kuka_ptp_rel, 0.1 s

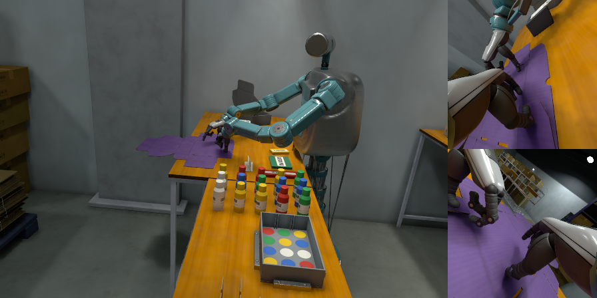R joints 55 17 -64 68 38 -30 16, 623 -25 33, 27 19 -94, 77 55 33, 50, tips 15 3 125, 15 92 126, 6 44 74. L joints 51 26 -57 77 70 -49 -28, 541 77 13, 6 -10 -99, -49 86 -12, 16, tips 17 -25 107, 17 -68 108, 6 -43 74. Torso joints 377. Base. Camera 419 1821 658, 6 -94 -34, -99 -9 6

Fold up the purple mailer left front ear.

R: PTP_REL {A1 0.08, A2 -0.05, A3 -0.07, A4 -0.24, A5 0.24, A6 0.13, A7 -0.17}
R: GRIP(52.8)
L: PTP_REL {A1 0.01, A2 -0.31, A3 -0.03, A4 -0.60, A5 0.11, A6 0.14, A7 -0.37}
L: GRIP(16.0)
